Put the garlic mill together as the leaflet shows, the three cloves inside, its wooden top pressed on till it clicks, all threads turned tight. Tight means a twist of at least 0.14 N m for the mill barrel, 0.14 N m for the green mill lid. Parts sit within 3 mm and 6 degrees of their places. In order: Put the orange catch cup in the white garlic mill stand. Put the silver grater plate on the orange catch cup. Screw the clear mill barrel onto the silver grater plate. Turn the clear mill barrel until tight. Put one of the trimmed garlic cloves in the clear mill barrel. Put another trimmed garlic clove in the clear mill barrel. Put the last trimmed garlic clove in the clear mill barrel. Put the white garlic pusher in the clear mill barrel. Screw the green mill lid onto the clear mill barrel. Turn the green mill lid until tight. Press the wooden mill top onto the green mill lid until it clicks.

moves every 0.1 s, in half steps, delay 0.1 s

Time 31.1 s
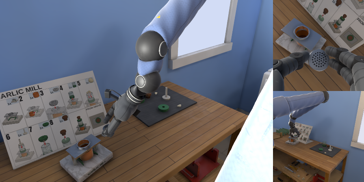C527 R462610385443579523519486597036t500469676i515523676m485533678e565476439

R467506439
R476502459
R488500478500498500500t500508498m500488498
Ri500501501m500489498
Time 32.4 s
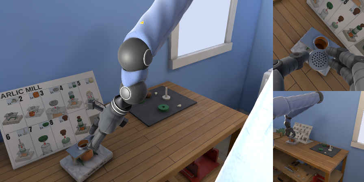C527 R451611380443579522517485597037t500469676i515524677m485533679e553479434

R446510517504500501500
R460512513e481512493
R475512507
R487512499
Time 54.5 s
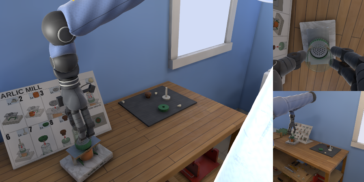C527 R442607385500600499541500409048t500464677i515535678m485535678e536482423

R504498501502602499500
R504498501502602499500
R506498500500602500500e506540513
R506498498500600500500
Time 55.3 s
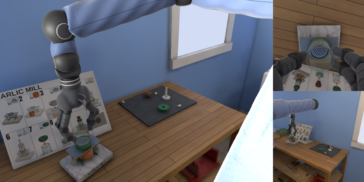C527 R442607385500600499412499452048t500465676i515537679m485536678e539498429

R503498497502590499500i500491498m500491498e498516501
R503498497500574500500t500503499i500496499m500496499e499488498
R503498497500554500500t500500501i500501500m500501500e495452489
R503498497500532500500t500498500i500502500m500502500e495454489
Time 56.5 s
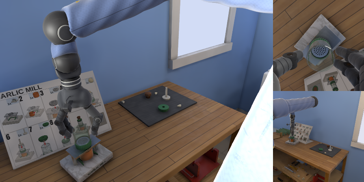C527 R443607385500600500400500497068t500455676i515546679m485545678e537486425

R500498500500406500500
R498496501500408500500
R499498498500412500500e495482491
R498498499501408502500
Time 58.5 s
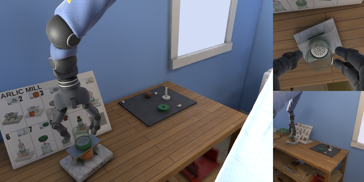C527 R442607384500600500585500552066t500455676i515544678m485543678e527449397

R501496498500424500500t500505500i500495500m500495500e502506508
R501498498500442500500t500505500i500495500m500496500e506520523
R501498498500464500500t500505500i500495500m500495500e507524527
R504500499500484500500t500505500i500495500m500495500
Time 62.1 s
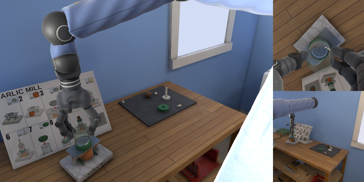C527 R443608384500600500400500507048t500465676i515536678m485536678e537489426

hold
hold
Rt500506499i500494499m500491499
Rt500498502i500504502m500502502
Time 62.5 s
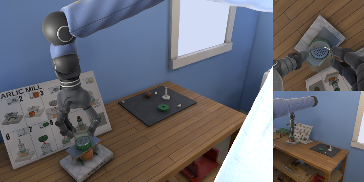C527 R443608384500600499400500509048t500465676i515536678m485537678e537489426

Rt500473506i500525505m500520505
Rt500455504i500539503m500541503
Rt500449498i500543499m500545499
Rt500465494
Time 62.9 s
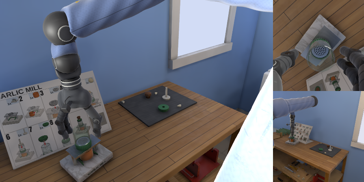C527 R443608385500600500401500511137t500418680i515577682m485578682e538489426

Rt500483495i500517496m500518495
Rt500496498i500510497m500509497
Rt500498499i500506498
R499494498t500505499i500496499m500495499e499492498
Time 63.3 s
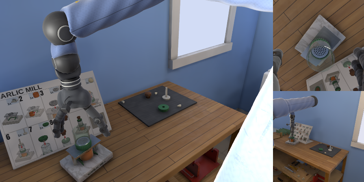C527 R443608384500600500401500511152t500409677i515590678m485590678e538488426

R502484499t500511500i500489500m500488500e500474494
R504472501503498503500t500512500i500489500m500488500e510468499
R512468505507496511500t500511500i500489500m500489500e528472513
R523468515512492520500t500507500i500489500m500489500
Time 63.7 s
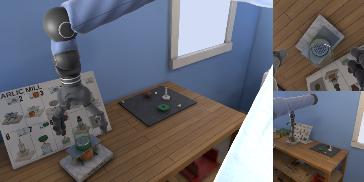C527 R444603386495600503400495508129t500423677i515575679m485575678e540482426

R541472530520486536500t500506500i500489500m500489500
R557474543530480550500t500505500i500489500m500489500
R569478550537476552500t500506500i500489500m500489500e624480562
R574486552542476549500t500507500i500489500m500489500e618492555
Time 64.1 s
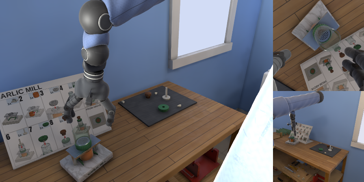C527 R454598394465592519406466492111t500429677i515563678m485563678e562476437

R576494558544474540500t500508500i500489500m500488500e613508550
R580498565545474529500t500509500i500489500m500488500e615524550
R586502572545476515500t500509499i500489498m500488496e611522543
R591508575544476501500t500509499i500488493m500488491e609518535
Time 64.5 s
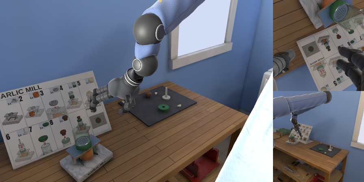C527 R473597411441571539420457458084t500441677i515548677m485546676e585478447

R591514577541476489500t500509500i500488488m500488485e607512527
R590516579538478481500t500509500i500487484m500488486e601506520
R590518579537478476500t500512494i500489488m500489490e595500514
R589522577535478470500t500512490i500490494m500489496e588498510
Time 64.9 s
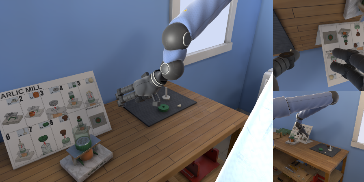C527 R490601426443567547424479438060t500451676i515533662m485533661e606478451

R589524577535480468500t500512485i500491498m500492499e583498507
R587526578530480465500t500512487i500494500e584498504
R587530578523478463500t500510492i500496500e585494500
R585530577514476461500t500507497i500498500m500499500e586488496
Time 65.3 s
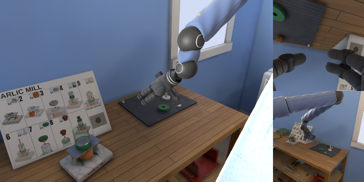C527 R509607443452570553435511425036t500467660i515525661m485525660e623477451

R580530576505476457500t500505499e585492494
R578532574494474454500t500505500e599528498
R576534573485472452500t500501500e606560502
R571536572477472452500t500503500e580558503
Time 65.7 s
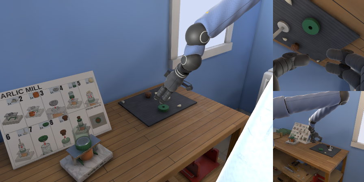C527 R527615459467584542457527414030t500473659i515524660m485525660e643482451

R564536568469474454500e536548505
R555534560463476456500e500526506
R547528550463478462500e467508507
R536522540467480470500e448498508
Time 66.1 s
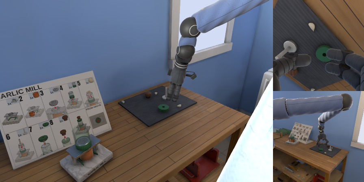C527 R542624473491599512483510402028t500474659i515524660m485525660e646488451

R525514531473486476500e446500508
R518510520481492482500
R508504508492496492500
hold
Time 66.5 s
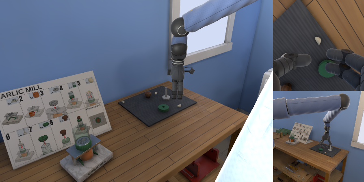C527 R545626476499600499490499401028t500474659i515524660m485525660e639487452

hold
hold
R498498499
hold
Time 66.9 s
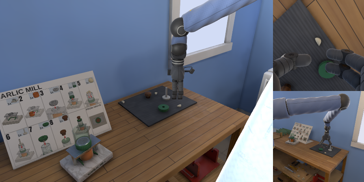C527 R545626476500600500490500401028t500474659i515524660m485525660e638487453

R498498499
R498498499
hold
hold
R503506497
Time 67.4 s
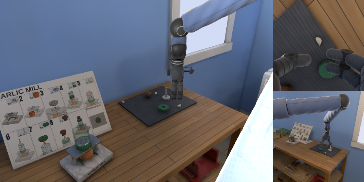C527 R545626477500600500490500401028t500474659i515524660m485525660e638487453

R511516495
R519528493
R521534492
R519540493
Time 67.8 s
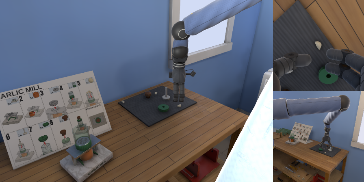C527 R549633476500600500490500401028t500474659i515524660m485525660e640491453

R513542494
R507544496
R501542496e489526505
R499526498e486516504
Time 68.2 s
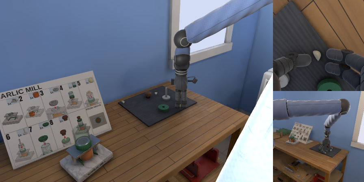C527 R550641476500600500490500401028t500474659i515524660m485525660e639497454

R499510496e492512502
R499502496e496508501
Re496510501
hold
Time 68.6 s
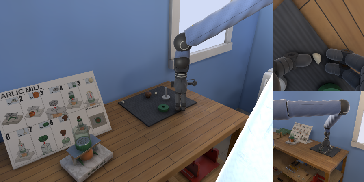C527 R550643476500600500490500401027t500475658i515524660m485524660e639497454

Ri500501500
Rt500503500i500496500m500496500
Rt500504500i500495500m500495500
Rt500504500
R501500496499500498500t500503500i500495500m500495500
Rt500503500i500496500m500495500
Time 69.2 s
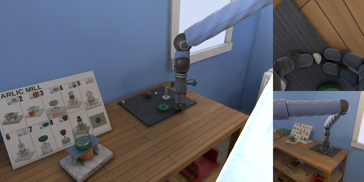C527 R550643476500600500490500401017t500479658i515518660m485519660e638497454

Ri500496500
Rt500503500i500496500m500496500
Rt500503501i500496501m500496501
Rt500504501i500496501m500496501
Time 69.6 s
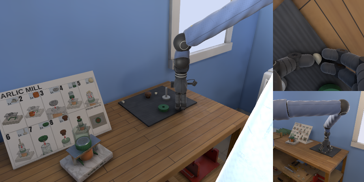C527 R550643476500600500490500401009t500482658i515514660m485514660e638497454

Rt500504500i500495500m500496500
Rt500504500i500495500m500495500
Rt500504500i500495500m500495500
Rt500499500i500500499m500501500
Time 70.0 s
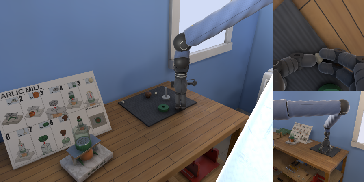C527 R550643476500600500490500401001t500486659i515509660m485509660e638497454

Rt500501499i500499499m500500499
R499500498
R499494498t500503499i500498499m500498499
R499488496
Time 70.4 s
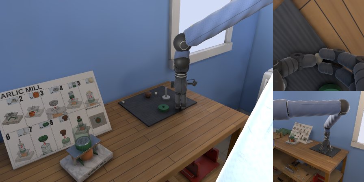C527 R550643476500600500490500401002t500486658i515510660m485510659e638497454

R499478496m500498500
R499472496i500497499
R498474499
R498482499
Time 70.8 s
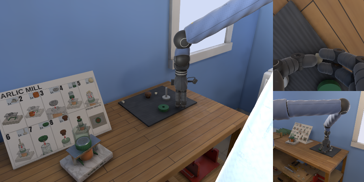C527 R550639475500600500490500401001t500486658i515510660m485509660e639494454

hold
hold
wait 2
R499496496
R501494496
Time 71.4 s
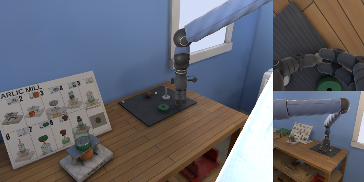C527 R550638475500600500490500401001t500486658i515510660m485509660e639494454

hold
hold
hold
R497490497
R494482493
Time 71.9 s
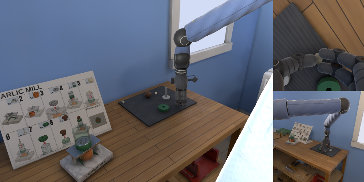C527 R550637475500600500490500401001t500486658i515510660m485509660e640494453

R483470484
R470458473500498500500
R446446454
R426438439500496500500e448468499
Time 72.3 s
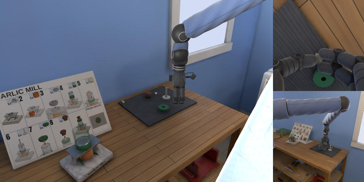C527 R544629470500600500490500400001t500486658i515509660m485509660e637490453

R410436429500496500500e429466498
R407440426500496500500e427470497
R407444424500496500500e424476496
R407448424500496500500e422478494
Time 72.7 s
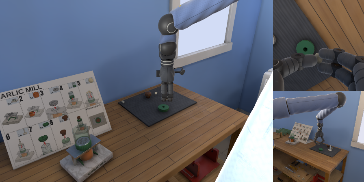C527 R525617455500600500493500400001t500486658i515509660m485509660e622482452

R407454424500496500500e415482492
R405458424500496500500e414484490
R404462422498496501500e409486485
R404464422498496501500
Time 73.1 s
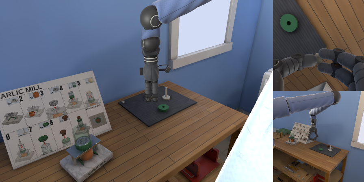C527 R505608439500600500496500400001t500486658i515509660m485509660e603477450

R404466422500494500500
R404468420
R401474419500496500500e401492471
R402476421500496500500e400492467
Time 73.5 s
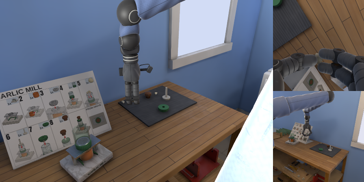C527 R484602423500600500499500400001t500486658i515509660m485509660e582475445

R401478419500494500500e401496463
R401482419e402502460
R401488419498496501500e403504456
R399490417499496502500
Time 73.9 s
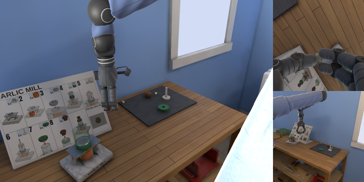C527 R460598405501600500503500400001t500486658i515509660m485509660e560473436

R401494419501496502500
R406496422501496502500
R415500430501496502500
R430502440500496500500
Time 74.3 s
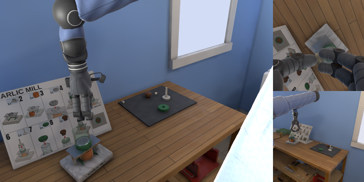C527 R441599390501600500506500400001t500486658i515509660m485509660e540476424

R449502458e448506460
R467500471501498502500e466506474
R486498485e487502489
R497498495e498504499
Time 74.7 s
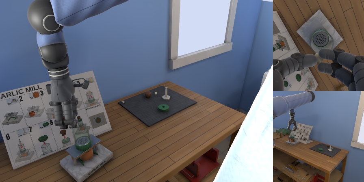C527 R435599385501600500507500400001t500486658i515509660m485509660e532477418

Re501504502
hold
R501498498
hold
R503498497
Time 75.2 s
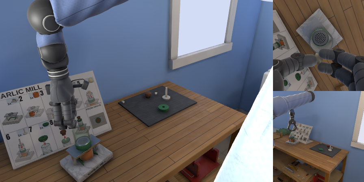C527 R435599385500600500507500400001t500486658i515509660m485509660e532477418

hold
hold
hold
R507502494
R514508490
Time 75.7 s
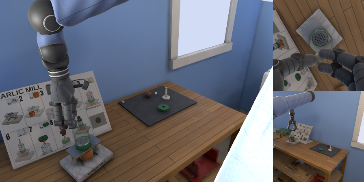C527 R436599384500600500507500400001t500486658i515509660m485509660e533477419

R519512487
R521514484
R521516484
R515516488
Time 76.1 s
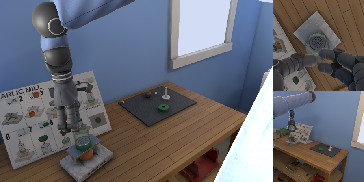C527 R439602382500600500507500400001t500486658i515509660m485509660e534479421

R509512494
R503508495i500498499
Rt500501500i500499500m500499500
Rt500499500i500501500m500501500
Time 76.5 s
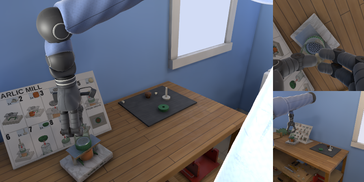C527 R441605381500600500507500400001t500486658i515509660m485509660e534480421

Rt500498500i500502500m500502500
R501498498t500496500i500504500m500504500
Rt500495500i500505500m500505500
Rt500494500i500510500m500509500
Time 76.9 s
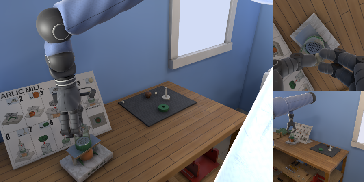C527 R441605381500600500507500400008t500482658i515513660m485512660e534480421

Ri500508500m500508500
hold
hold
hold
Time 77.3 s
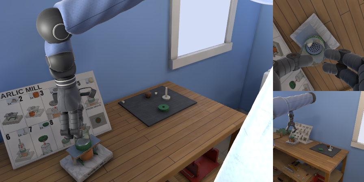C527 R441605381500600500507500400020t500478658i515520660m485520660e534480421

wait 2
R501492498t500498500i500503500m500503500
R502484499502500501500
R505478505503502505500
R512476513508506512500
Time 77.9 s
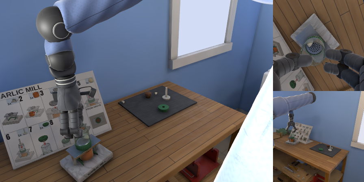C527 R441603382499600501507501400024t500476658i515523660m485523660e536478422

R526476534514516527500
R539476554520524544500
R552478569523528554500
R558480578522532558500e627504573
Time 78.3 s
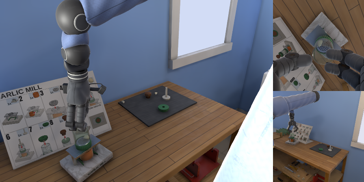C527 R447598392473595517489514402025t500476658i515523660m485523660e554476433

R560484585516534558500e630518568
R559490588512534553500e627534565
R560496594506536546500e626546559
R560498598502536539500e624550552
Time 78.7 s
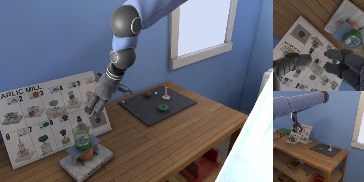C527 R458595409448579533463514408025t500476658i515523660m485523660e580481446

R561502604498536532500e622552544
R561506604494536524500e615550535
R562510606491536519500e609544527
R559512604488536518500e603540520
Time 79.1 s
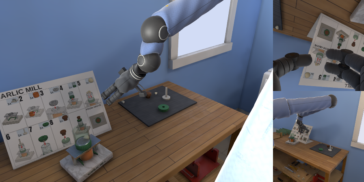C527 R471596432443568545438501421025t500476658i515523660m485523660e603489453

R559512604488538516500e597540515
R559514604488538516500e590538511
R561520602488536516500e585538508
R559520602487536514500e583536502
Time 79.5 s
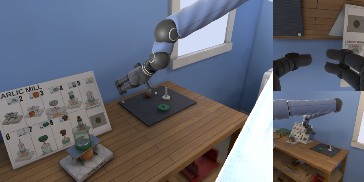C527 R486600458449567554419484444025t500476658i515523660m485523660e622497455

R559522602483536513500e575530501
R559526602478536512500e568532500
R558528600475536509500e559524496
R558530598470534504500e543522499
